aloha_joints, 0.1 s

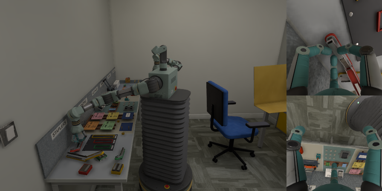R joints 108 93 -74 134 -129 153 73, 241 -422 312, 0 0 -100, 0 100 0, 142, tips 0 -82 147, 71 41 147, -71 41 147. L joints 74 15 94 52 73 97 112, 504 580 25, 0 0 -100, -87 -50 0, 15, tips 0 16 133, 12 -8 132, -12 -9 132. Torso joints 388. Base. Camera -468 1457 799, 40 -85 -33, -91 -42 -3
[1.294, 0.254, 1.645, 0.911, 1.276, 1.685, 1.960, 0.10, 0.000, 0.016, 0.133, 0.012, -0.008, 0.132, -0.012, -0.009, 0.132, 1.888, 1.622, -1.288, 2.343, -2.255, 2.663, 1.268, 1.00, 0.000, -0.082, 0.147, 0.071, 0.041, 0.147, -0.071, 0.041, 0.147, 0.388, 0.000, 0.000, 0.000]

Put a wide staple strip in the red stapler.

[1.293, 0.253, 1.646, 0.911, 1.277, 1.683, 1.960, 0.10, 0.000, 0.016, 0.134, 0.011, -0.007, 0.131, -0.012, -0.009, 0.133, 1.888, 1.622, -1.288, 2.343, -2.255, 2.663, 1.268, 1.00, 0.000, -0.082, 0.147, 0.071, 0.041, 0.147, -0.071, 0.041, 0.147, 0.388, 0.000, 0.000, 0.000]
